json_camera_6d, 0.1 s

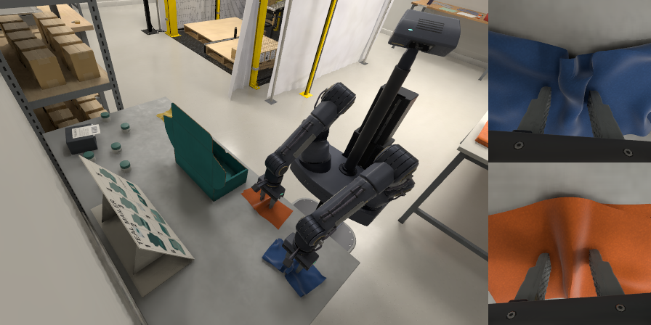R 97 167 1102, -10 72 69, -67 -56 49, 43. L 173 359 915, -10 72 69, -67 -57 49, 40. Base. Camera 885, 10 -72 -69
{"right": {"position": [0.097, 0.167, 1.102], "rotation": [-0.735, 0.410, -0.540, -0.669, -0.562, 0.485], "gripper": 0.043}, "left": {"position": [0.173, 0.359, 0.915], "rotation": [-0.740, 0.410, -0.534, -0.665, -0.565, 0.488], "gripper": 0.040}, "base": [0.000, 0.000, 0.000]}

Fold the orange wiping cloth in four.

{"right": {"position": [0.097, 0.169, 1.104], "rotation": [-0.736, 0.411, -0.538, -0.669, -0.564, 0.484], "gripper": 0.039}, "left": {"position": [0.174, 0.360, 0.916], "rotation": [-0.740, 0.412, -0.532, -0.665, -0.565, 0.488], "gripper": 0.040}, "base": [0.000, 0.000, 0.000]}
